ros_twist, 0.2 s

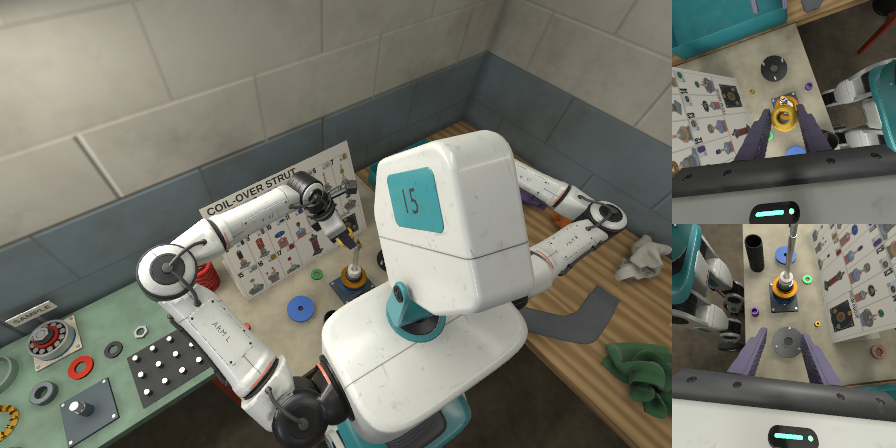R 357 -315 1032, 7 57 -82, 99 -12 0, 56. L 379 -58 1099, -4 -42 -91, -100 9 0, 42. Base. Camera -60 246 1856, 52 -31 -80, -50 -87 2

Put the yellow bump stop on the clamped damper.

right_twist: {linear: {x: 0.000, y: 0.000, z: 0.000}, angular: {x: 0.00, y: 0.00, z: 0.00}}
right_gripper: {position: 0.056}
left_twist: {linear: {x: -0.003, y: -0.046, z: 0.001}, angular: {x: 0.00, y: 0.00, z: 0.00}}
left_gripper: {position: 0.034}
cmd_vel: {linear: {x: 0.000, y: 0.000}, angular: {z: 0.00}}
